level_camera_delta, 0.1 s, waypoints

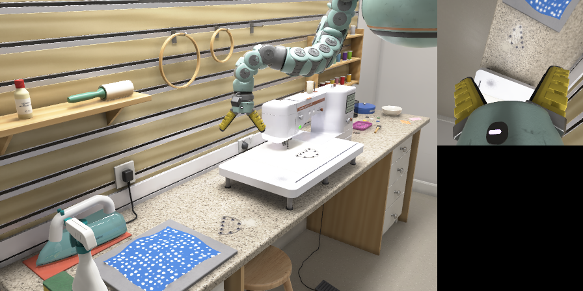R 68 405 1262, -3 99 -15, -99 -1 15, 87. Camera 724, -1 34 94, 100 2 0

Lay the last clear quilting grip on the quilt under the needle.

R460476454499501500500
